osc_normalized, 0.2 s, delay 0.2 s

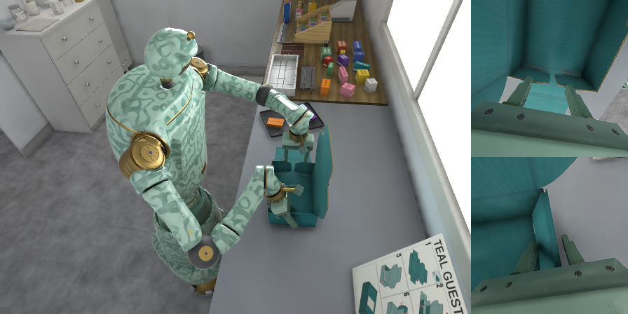R 530 -164 39, 50 -7 -86, 9 -99 13, 46. L 518 75 83, 1 0 -100, -100 -4 -1, 64. Base. Camera 510 -737 927, -20 67 -72, 98 21 -7

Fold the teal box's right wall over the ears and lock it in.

[0.005, -0.013, -0.010, -0.008, -0.044, 0.002, 0.45, 0.000, 0.000, 0.000, 0.000, 0.000, 0.000, -0.20, 0.000, 0.000, 0.000]
